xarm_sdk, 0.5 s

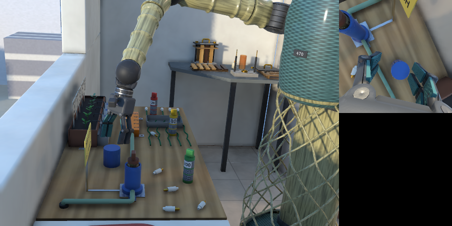R 925 -212 120, 25 7 -96, 25 -97 0, 78. Camera 1539 828 633, -60 -73 -33, -78 62 6
arm.set_servo_cartesian([925.5, -212.0, 120.4, -180.0, -15.3, 14.5])
arm.set_gripper_position(590)

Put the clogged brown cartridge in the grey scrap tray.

arm.set_servo_cartesian([930.9, -107.3, 158.1, -179.4, -33.8, 13.0])
arm.set_gripper_position(530)
